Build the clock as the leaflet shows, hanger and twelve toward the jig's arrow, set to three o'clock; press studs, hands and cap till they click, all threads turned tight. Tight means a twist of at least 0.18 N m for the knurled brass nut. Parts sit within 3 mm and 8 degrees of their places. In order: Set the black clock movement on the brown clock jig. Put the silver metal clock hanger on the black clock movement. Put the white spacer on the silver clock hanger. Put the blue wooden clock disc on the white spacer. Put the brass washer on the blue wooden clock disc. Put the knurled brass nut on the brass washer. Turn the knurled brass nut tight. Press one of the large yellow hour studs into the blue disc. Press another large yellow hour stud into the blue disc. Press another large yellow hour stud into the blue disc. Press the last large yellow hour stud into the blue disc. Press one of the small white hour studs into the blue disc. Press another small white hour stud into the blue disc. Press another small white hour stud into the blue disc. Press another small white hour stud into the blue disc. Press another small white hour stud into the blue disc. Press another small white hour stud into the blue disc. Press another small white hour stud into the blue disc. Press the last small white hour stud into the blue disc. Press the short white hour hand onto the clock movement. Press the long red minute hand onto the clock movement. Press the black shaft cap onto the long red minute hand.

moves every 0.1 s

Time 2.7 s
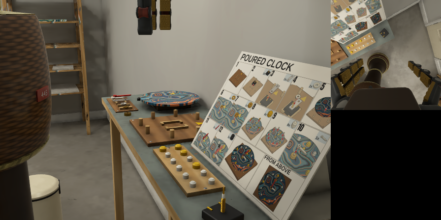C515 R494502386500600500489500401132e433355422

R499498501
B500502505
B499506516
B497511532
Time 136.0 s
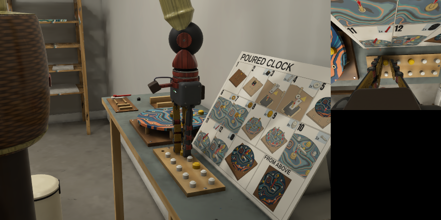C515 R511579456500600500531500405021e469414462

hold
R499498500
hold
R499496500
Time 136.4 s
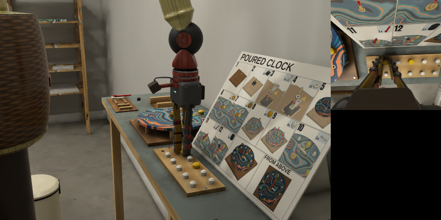C515 R511579456500600500531500405017e469414462

R498489501
R497481503
R493476512
R487475524
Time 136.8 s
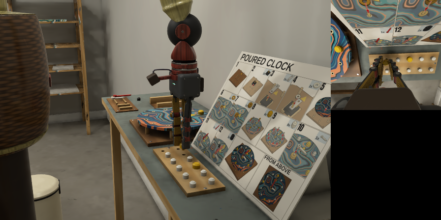C515 R511574457501600500531500405017e467408463

R481478536
R476483544500500500500
R473489549
R473492550
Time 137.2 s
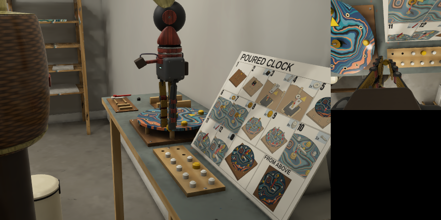C515 R501566475501600500531499405017e463399475

R474493549
R474494548
R476494545
R478495540
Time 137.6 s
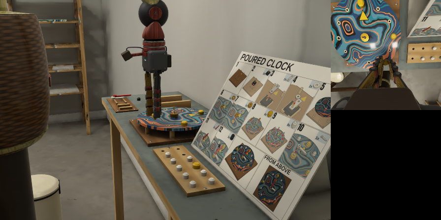C515 R490564495501600500531499405017e458395490

R481498534
R484500527
R491503517
R496506508
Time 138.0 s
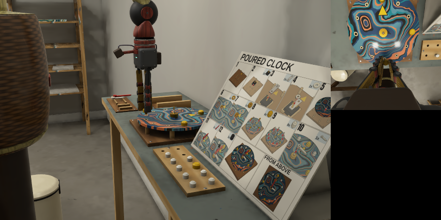C515 R484564507501600500531500405017e455395499

R498505501
hold
hold
hold
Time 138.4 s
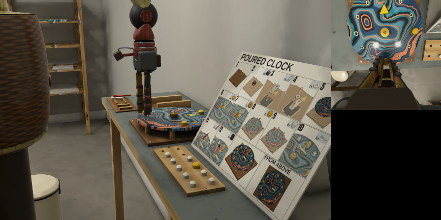C515 R484566508500600500531500405017e456396499

hold
hold
R500499499
R501499499
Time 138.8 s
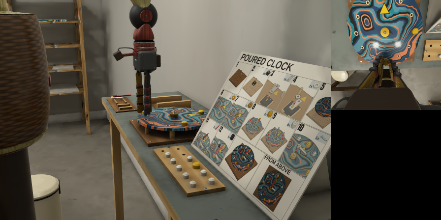C515 R484566508500600500531500405017e456396499

hold
hold
hold
R499500499
R498501499
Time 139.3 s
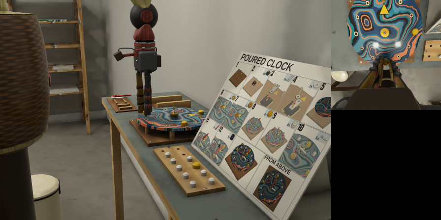C515 R484566508500600500531500405017e456396499

R498503499
R499504499
R499505499
R499504499
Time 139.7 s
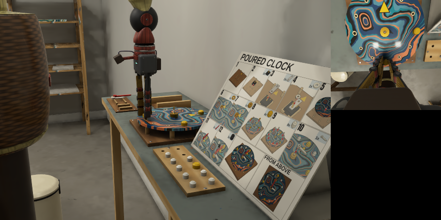C515 R484569508500600500531500405017e457398499

R499504499
R499504499
R499504499
R499504499
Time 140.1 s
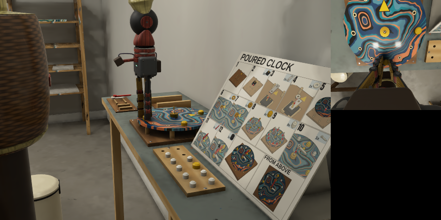C515 R484570508500600500531500405017e458400500

R499506499
R499508499
R499509499
R500499499
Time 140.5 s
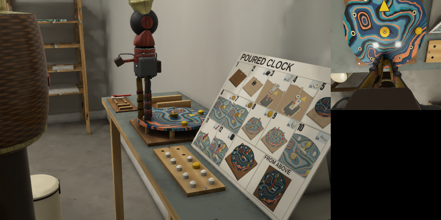C515 R484570508500600500531500405017e458401500

R499499499
hold
hold
hold
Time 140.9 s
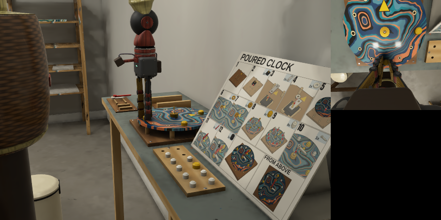C515 R484570508500600500531500405017e458400500

R499499499
R499499499500500500511
R498499499
hold
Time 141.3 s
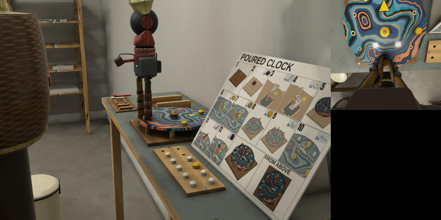C515 R484570508500600500531500405017e458400500

hold
hold
hold
R500498499
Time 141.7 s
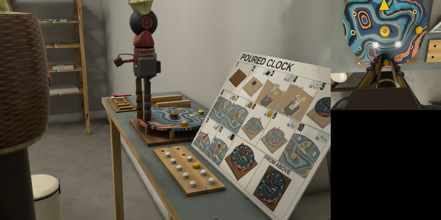C515 R483571508500600500531500405028e458400500

hold
R500497499
R500491498
R501484496
R505480487500500500503
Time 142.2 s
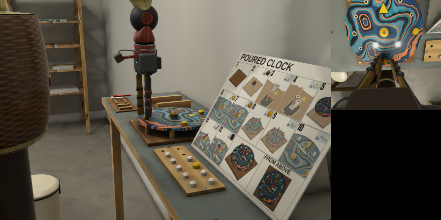C515 R484568507501600500531500405028e457398499

R510481475500500500503
R516488463500500500503
R521495455
R522502452
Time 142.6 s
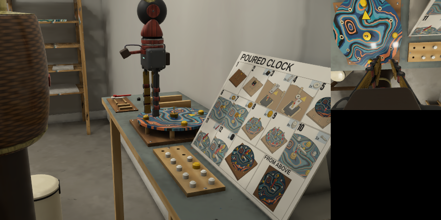C515 R492563491500600501531500405031e458394488

R522504451
R521505451
R521504451
R521505452
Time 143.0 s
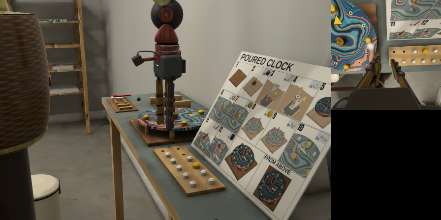C515 R501565471500600501531501405031e462398473

R521505452
R521506452
R522506453
R519506457
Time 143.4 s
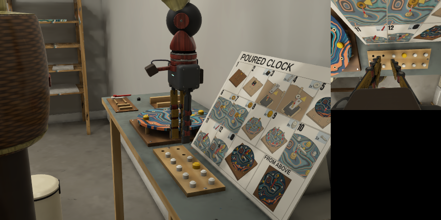C515 R511568451500600501531501405031e465404460

R518504462
R513504468
R511504475
R506506483
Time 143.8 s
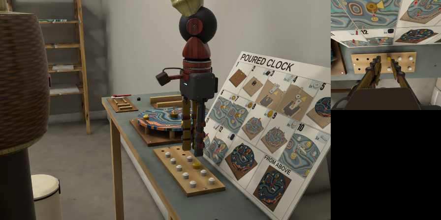C515 R517571438500600500531500405031e467410451

R504506490
R501504496
hold
hold
